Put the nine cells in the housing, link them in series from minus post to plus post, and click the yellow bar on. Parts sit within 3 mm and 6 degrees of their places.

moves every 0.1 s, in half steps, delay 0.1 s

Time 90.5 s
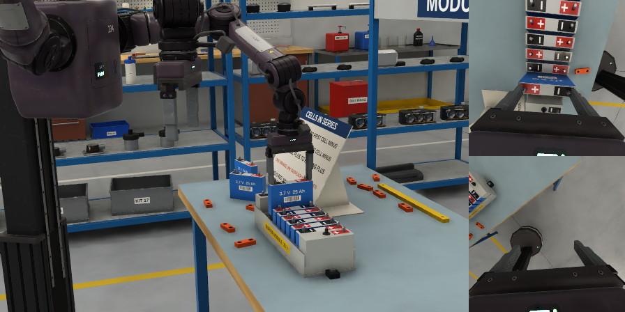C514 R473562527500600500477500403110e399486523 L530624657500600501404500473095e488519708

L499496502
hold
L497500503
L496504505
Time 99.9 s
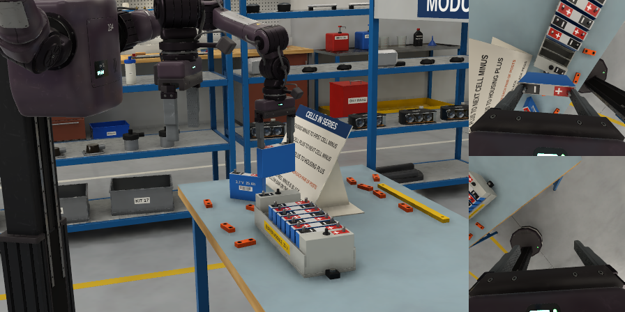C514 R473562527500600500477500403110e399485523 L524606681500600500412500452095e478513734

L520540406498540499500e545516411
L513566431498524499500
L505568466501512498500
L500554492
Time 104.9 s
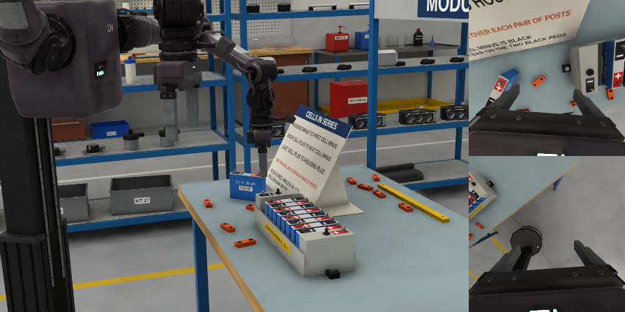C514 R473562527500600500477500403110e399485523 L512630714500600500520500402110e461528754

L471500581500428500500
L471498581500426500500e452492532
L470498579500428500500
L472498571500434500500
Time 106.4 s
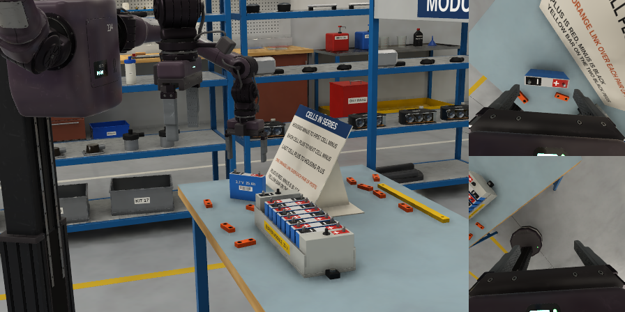C514 R473562527500600500477500403110e399485523 L502630742500600500588500453110e441526766

hold
L499498498
hold
hold
L498522499
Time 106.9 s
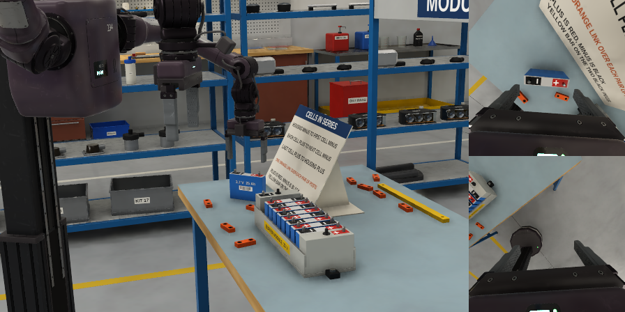C514 R473562527500600500477500403110e399485523 L502630741500600500588500453110e441526766

L498544499
L498546499502502501500
L498538499
L498526499
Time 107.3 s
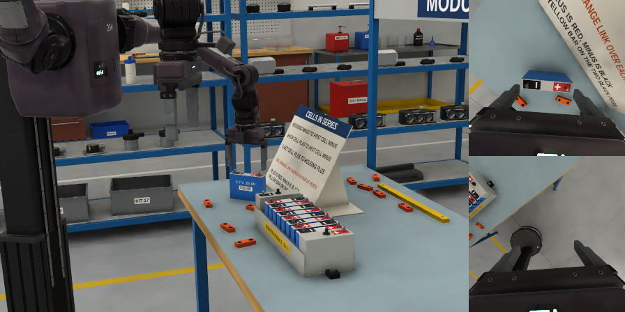C514 R473562527500600500477500403110e399485523 L502639741500600500588500452110e445528764

L498510499
L496502499
hold
hold
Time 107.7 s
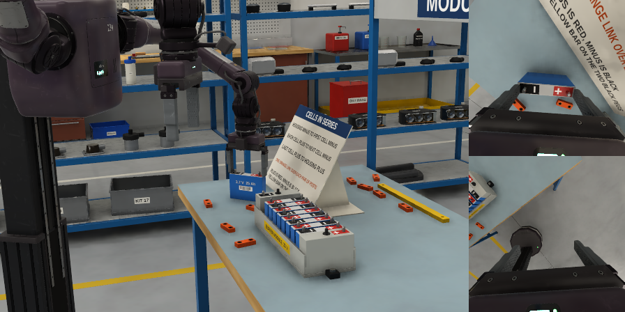C514 R473562527500600500477500403110e399485523 L502642742500600501588500452110e446529764

L499498498500500500460
L499498498500500500460
L498498499500500500460
hold
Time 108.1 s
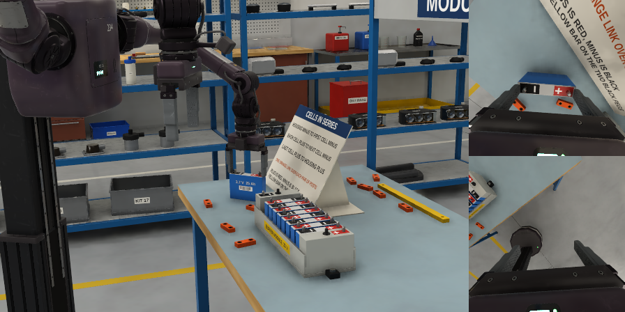C514 R473562527500600500477500403110e399485523 L502642741500600501588501452110e446529764

hold
L498498499500500500460
L498498499500500500490
L498498499500500500490
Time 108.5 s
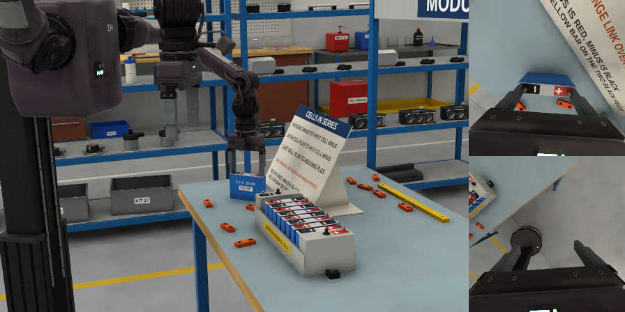C514 R473562527500600500477500403110e399485523 L502642741500600501588501452095e446529764

L498498499501500498490
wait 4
L498462499
L499426498
L504394487
L506376471498498499500
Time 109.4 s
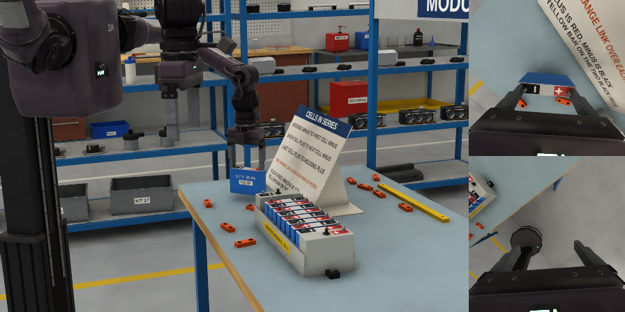C514 R474561528500600500477500403110e399485523 L503628741500600501588500452095e441526766

L517382445498490499500
L526402420500480500500
Re506498502 L534430397500470500500e571486468
L538456384500462500500e584484457
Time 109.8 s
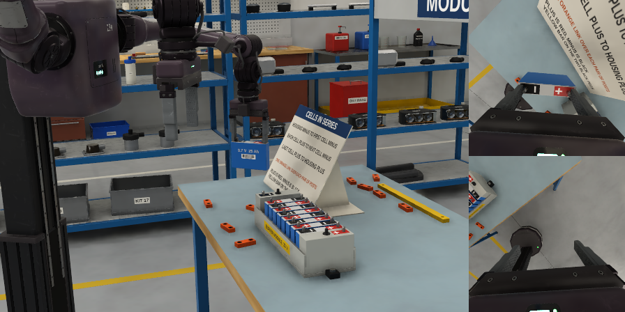C514 R473561527500600500477500403110e399485523 L508608725500600500594500466095e448524763

L540476378500458500500e591474442
L538490378500456500500e594464428
L537492380501456498500e592456413
L535494379501456498500e585452403
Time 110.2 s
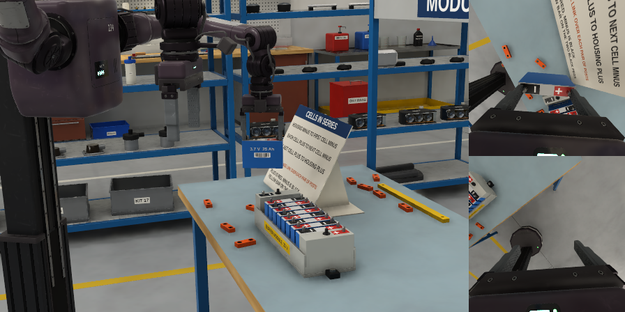C514 R474562527500600500477500403110e399485522 L518606698500600500600500498095e468517748

L537498381500456500500e576470396
L537510388500458500500e565496400
L525544418501474498500e549526418
L512574456499490498500e530538444
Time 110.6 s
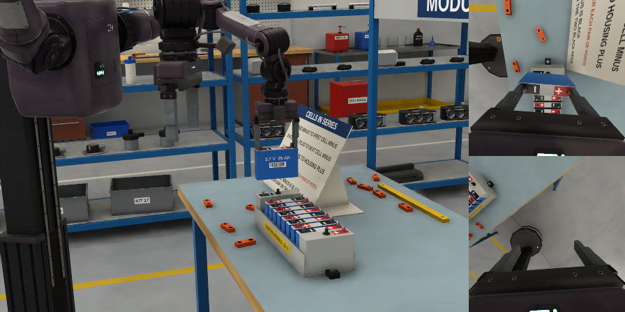C514 R473562527500600500477500403110e399485522 L525608676500600501597500525095e482515728

L501574488498496499500
L497550503
L496522505
L496508505
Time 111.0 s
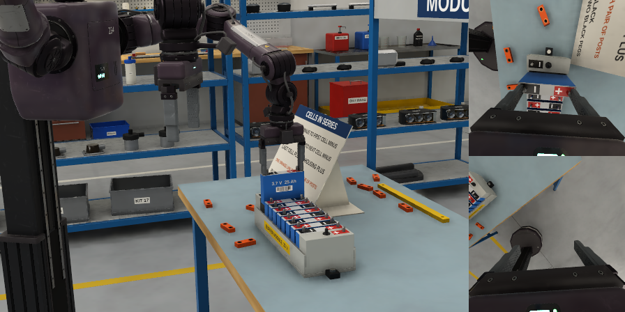C514 R473561527500600500477500403110e399486523 L526624672500600500596500528095e484521724

hold
hold
hold
hold
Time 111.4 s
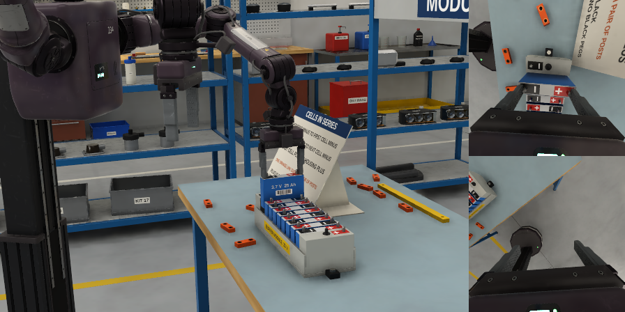C514 R473562527500600500477500403110e399486523 L526624672500600500596500528095e484521724

hold
hold
L495494503
L497494503
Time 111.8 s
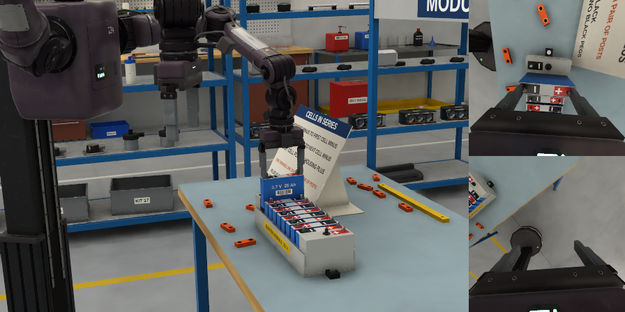C514 R473562527500600500477500403110e399486523 L526624672500600500596500528095e484521724

L497494503
hold
hold
hold
R497500503 L497500503
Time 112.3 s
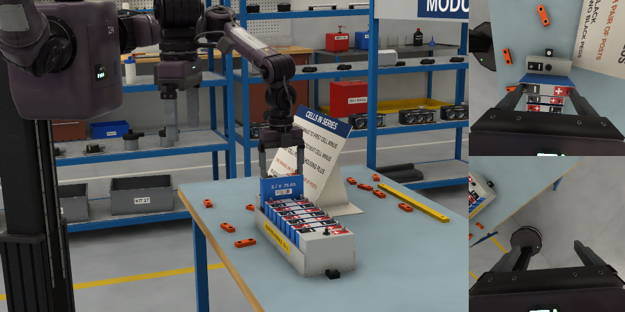C514 R473562527500600500477500403110e399486523 L526624673500600500596500528095e483521724

L497504503
R498498501 L497508503
L497512503
L497520503
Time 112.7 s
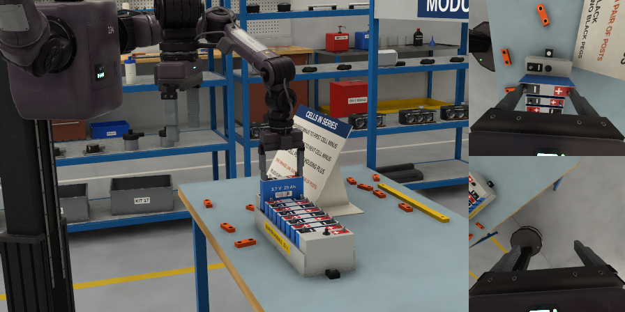C514 R474562527500600500477500403110e399486523 L526627673500600500596500528095e484523724

L498528501
L498538501
L498544501
L498536501
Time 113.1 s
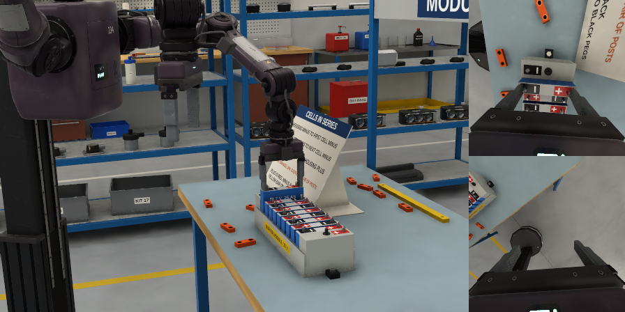C514 R474562527500600500477500403110e399486523 L526636673500600500596500528095e484528722

L498522501
L498508501
hold
hold
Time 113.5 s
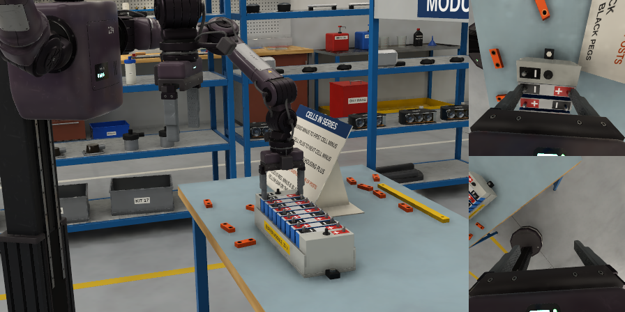C514 R473562527500600500477500403110e399486523 L526640673500600500596500528095e485530721

L495500503500500500515
hold
hold
hold
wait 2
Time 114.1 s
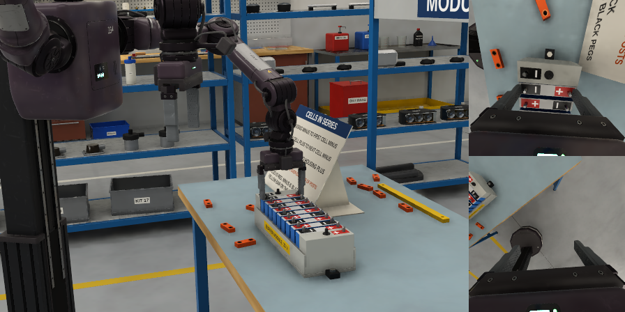C514 R473562527500600500477500403110e399486523 L526640673500600500596500528110e485530721

hold
hold
L500480500
L500450500
L498424501e495458511
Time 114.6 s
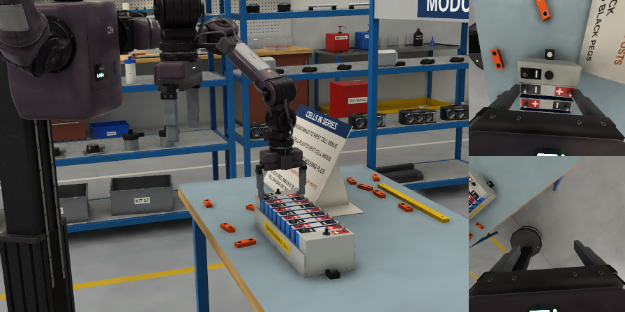C514 R474562527500600500477500403110e399486523 L526635673500600500596500528110e484528722

L497410503e495452511
L498418501e495462511
L498440501e497474503
L498466501
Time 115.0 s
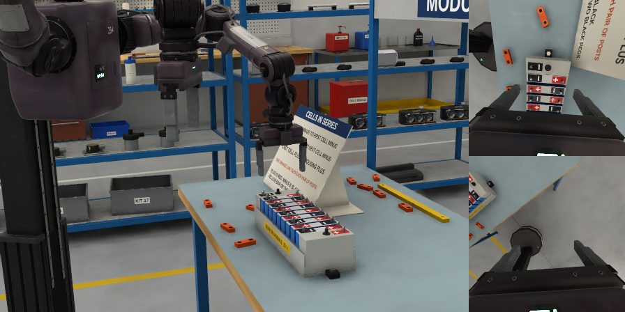C514 R473562527500600500477500403110e399486523 L526618673500600500596500528110e483519726

L498486501
hold
hold
hold
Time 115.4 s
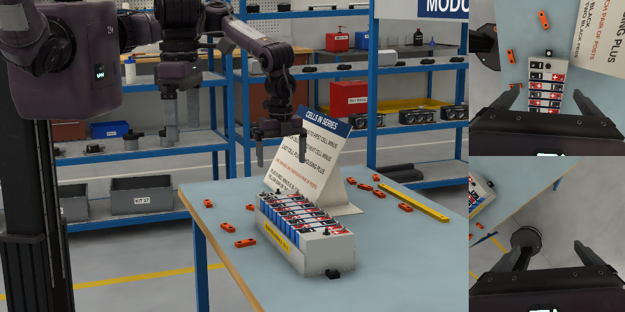C514 R474562527500600500477500403110e399486523 L526616673500600500596500528110e482518726

R497502503 L497504503
R498516501e508520500 L498518501e504520495
R498534501e508538500 L498534501e504536495
R498544501e506544502 L498544501e504544495
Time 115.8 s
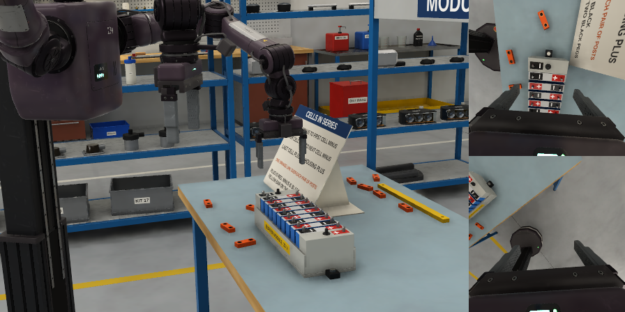C514 R473565527500600500477500403110e399491522 L526619673500600500596500528110e482522726

R498544501e506542502 L500542500e504546495
R498538501e506538502 L499538502e502542494
R497524503e507528504 L497524503e501530496
hold
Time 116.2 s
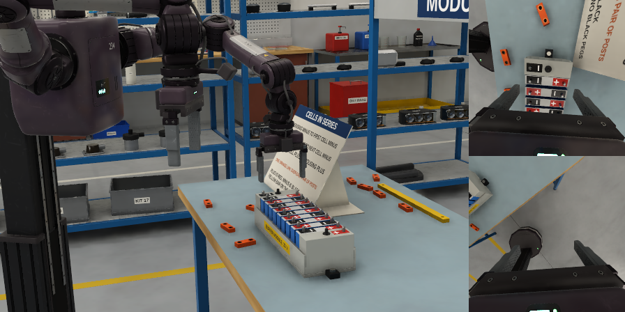C514 R474575527500600500477500403110e399499522 L526629673500600500596500528110e482530726

hold
hold
R498500501
hold
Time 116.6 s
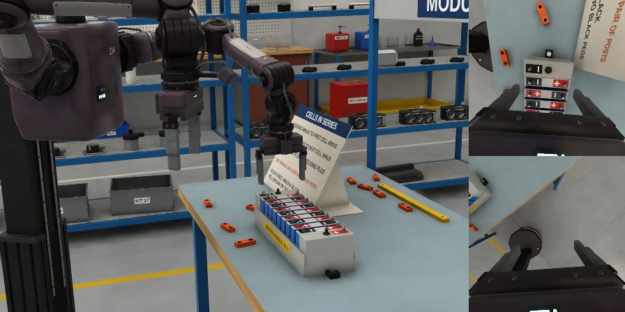C514 R473574527500600500477500403110e399499523 L526629673500600500596500528110e482530726

L492500506500500500460
L480500521500500500460
L461502545498500499460
L437508570498502499500
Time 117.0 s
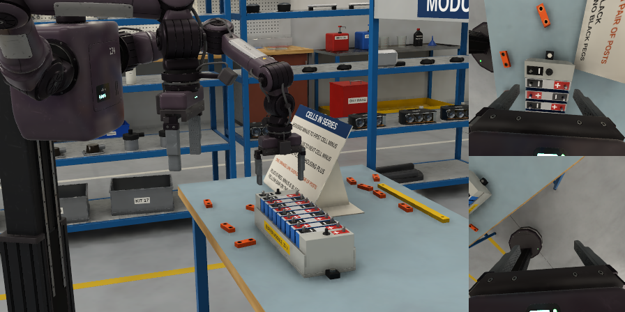C514 R474575527500600500477500403110e399499523 L523629676500600500596500528110e479531732

L420518588
L416528593500502500460
L417536591500504500460e429514576
L419542590500504500470
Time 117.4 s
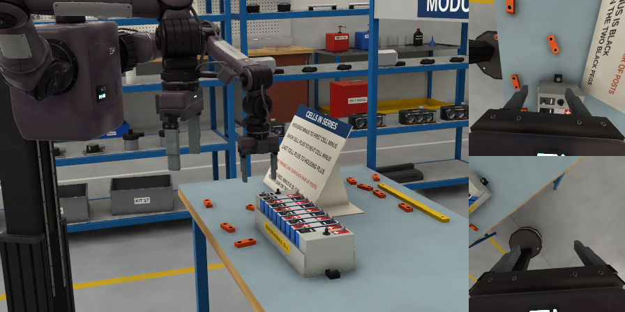C514 R473574527500600500477500403110e399499523 L506634695501600500597500526061e464534752

L420544588
L416546587501502502500
L413544584499504502500
L412542578500504500500
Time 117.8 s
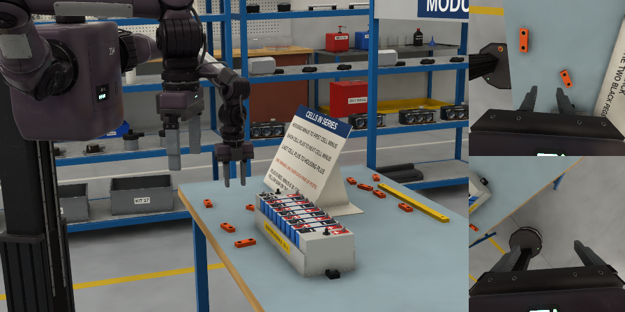C514 R474575527500600500477500403110e400499523 L488644714500600500597500524038e443539765

L417538566
L432530550
L452520532500502500500e458496511
L475508516
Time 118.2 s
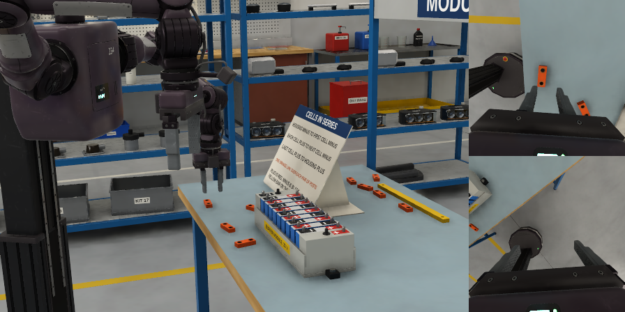C514 R473574527500600500477500403110e400499523 L472652728500600500598500522038e426541770

L493502504
hold
hold
hold
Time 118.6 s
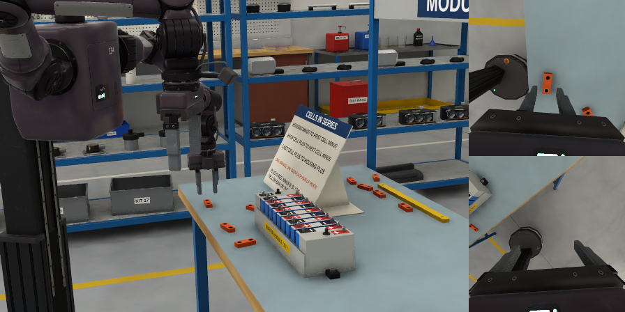C514 R474575527500600500477500403110e400499523 L471653729500600500598500521038e425540770

hold
hold
hold
L499500498
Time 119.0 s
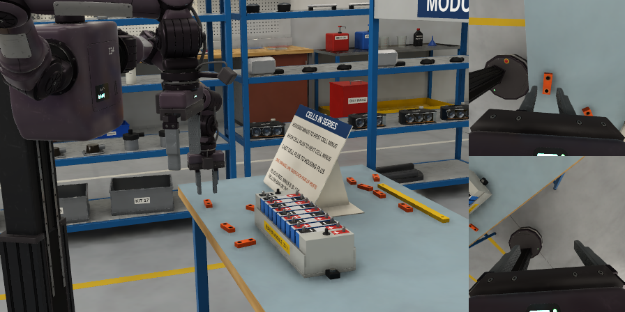C514 R473574527500600500477500403110e400499523 L470653729500600500598500522038e425540770

hold
hold
L498514499
L500530500501502498500
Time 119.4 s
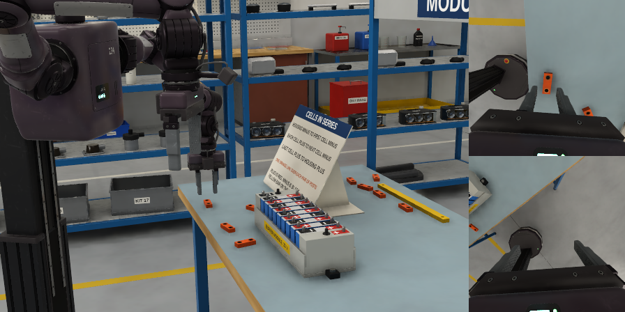C514 R473574527500600500477500403110e400499523 L470655729500600500598500521038e426540770

L499540502
L498540501
L498528499500500500500
L498512499
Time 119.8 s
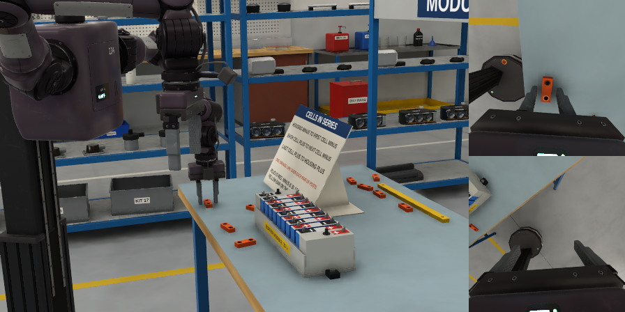C514 R474575527500600500477500403110e400499523 L471662729500600500598500521038e433541769

hold
hold
L498498499500500500462
hold
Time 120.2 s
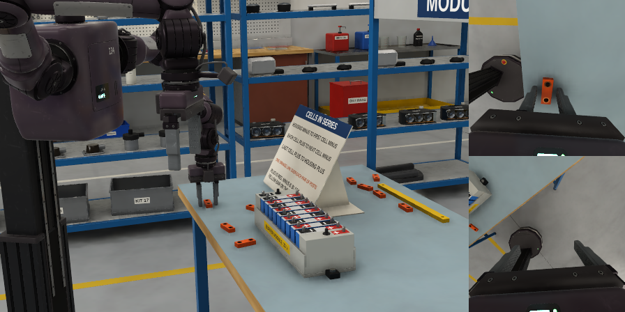C514 R473574527500600500477500403110e400499523 L471663729500600500598500521038e433541768

hold
hold
hold
hold
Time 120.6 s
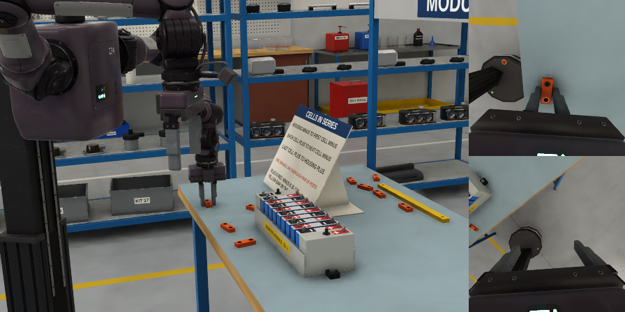C514 R474575527500600500477500403110e400499523 L471663729500600500598500521019e433541768

hold
hold
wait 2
L502464494
L509428484
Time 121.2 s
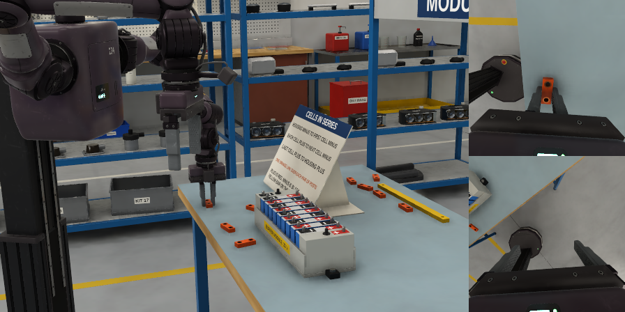C514 R474575527500600500477500403110e400499523 L472657728500600500598500521019e431541769

L526414459500498500500
L545416436
L559422421502496501500
L566430412
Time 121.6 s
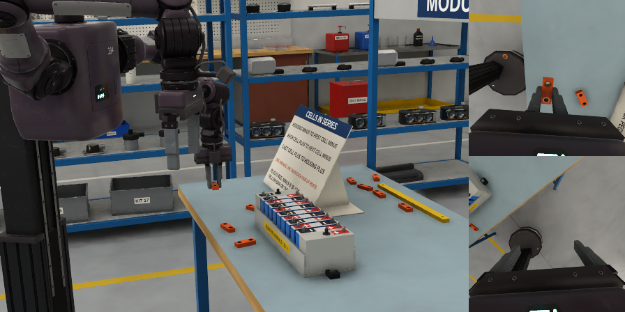C514 R473574527500600500477500403110e400499523 L482640714501600500597499523019e438540767

L569446407499496502500
L572462406500496500500
L574476404500496500500
L574488404e604490415
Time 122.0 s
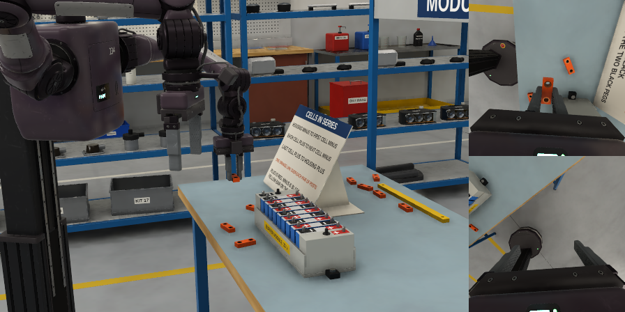C514 R474575527500600500477500403110e400499523 L497633695500600500597500526019e462538754

L574496406500498500500e591492409
L571500414499496498500e573498414
L551506435
L532508459
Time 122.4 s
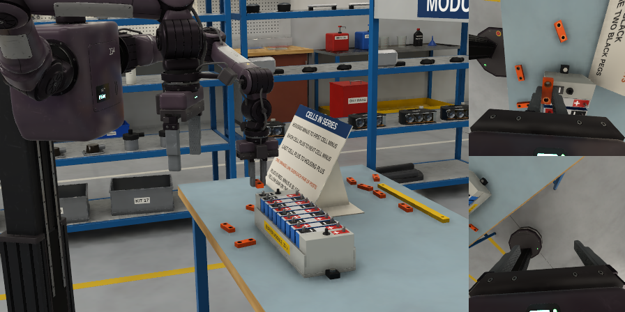C514 R474575527500600500477500403110e399499523 L512633676500600500596500528019e477538736

L513508483
L503502497
hold
hold
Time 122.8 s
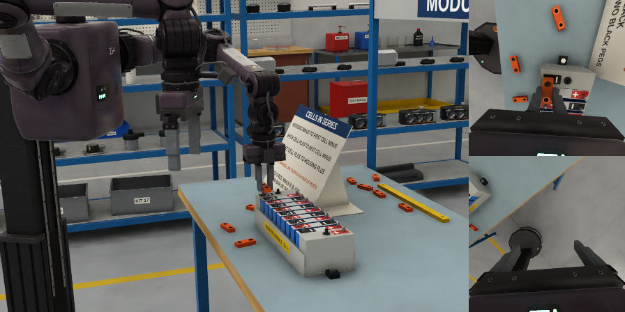C514 R473574527500600500477500403110e399499523 L514634674500600500596500528019e479538733

hold
L499506502
L499512502500498500500
L499514502
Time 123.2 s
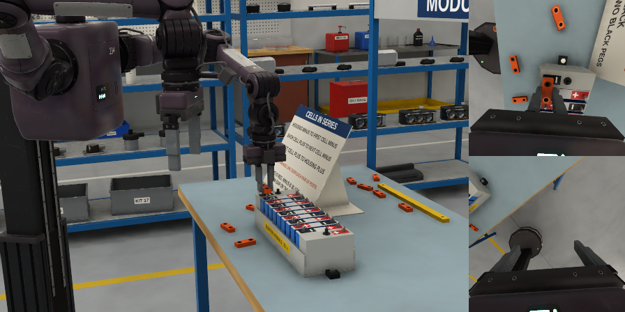C514 R474575527500600500477500403110e399499523 L514636674500600500596500528019e479539733

L499514502
L498514501
L498512501
L498508501
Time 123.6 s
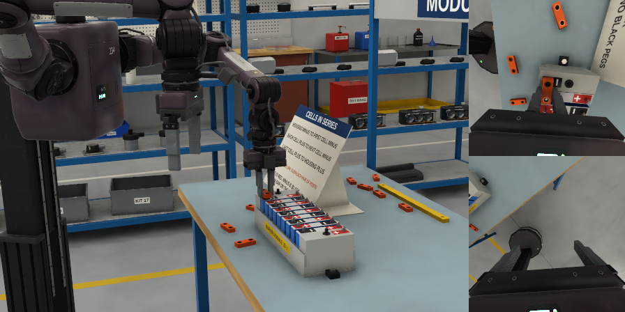C514 R473575527500600500477500403110e399499523 L514639674500600500596500529019e480541732

hold
hold
L498500501500500500512
hold
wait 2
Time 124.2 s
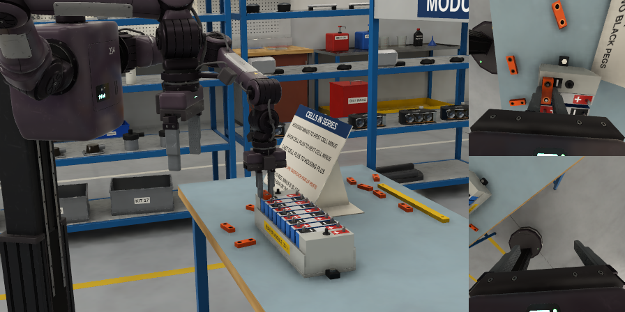C514 R474575527500600500477500403110e399499523 L514640674500600500596500528027e480541732

hold
hold
L498486501
L498462501
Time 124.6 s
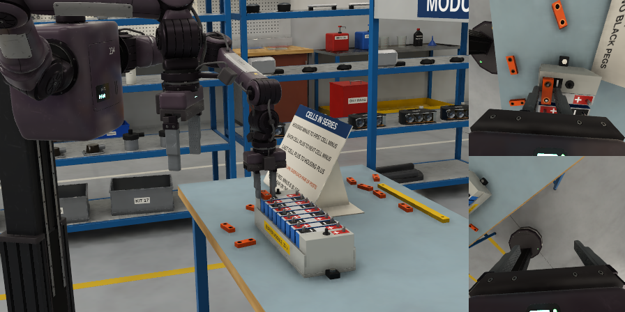C514 R474575527500600500477500403110e399499523 L514639674500600500596500528031e479540733

L495458517500494500500
L491478549502482501500
L482496580499468502507
L479500606499460502500
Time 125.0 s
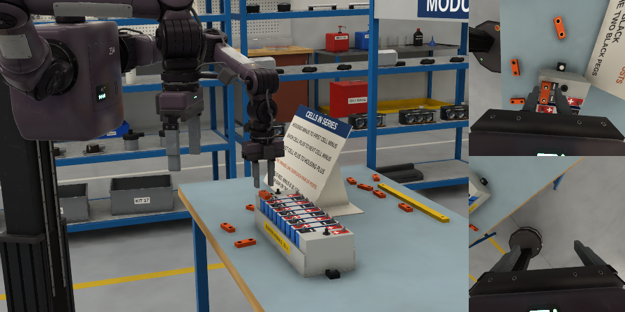C514 R473575527500600500477500403110e399499523 L512633686500600500589500545031e474539741

L476506618500456500500e439500570
L476518618500452500500e437498564
L479538600500462500500
L485564570500478500500
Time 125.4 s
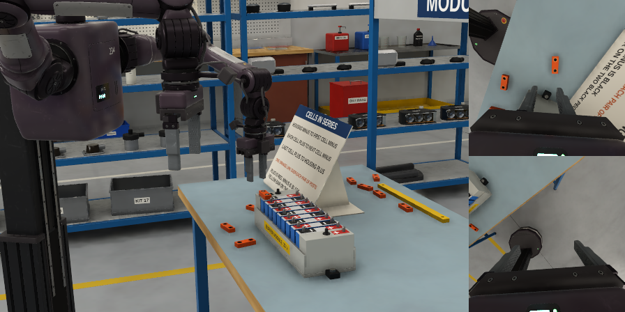C514 R473574527500600500477500403110e399499523 L508638708500600500573500568038e460539755

L490576543
L496568522
L498542506501500498500
L496518501
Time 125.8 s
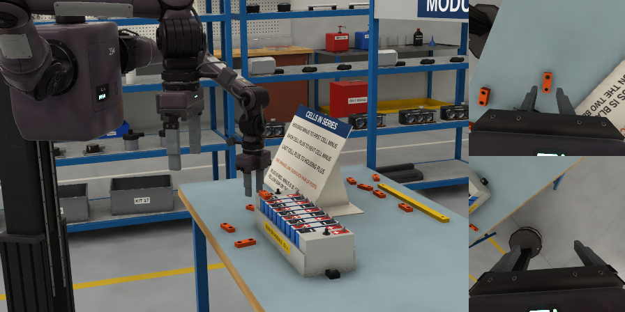C514 R474575527500600500477500403110e400499523 L507652714499600500570500571038e459543755

L496504499
hold
hold
hold
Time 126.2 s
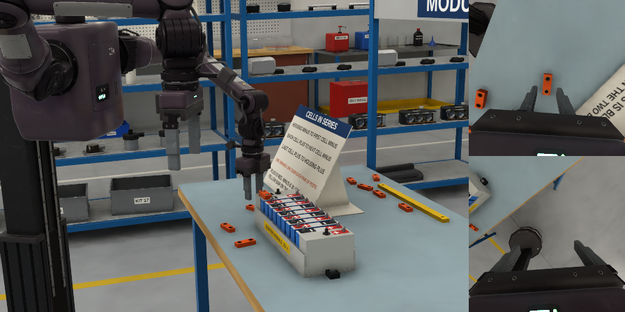C514 R473574527500600500477500403110e399499523 L507653714500600500570500571038e459544755

L500514500
L500530500
L498538499
L498538499
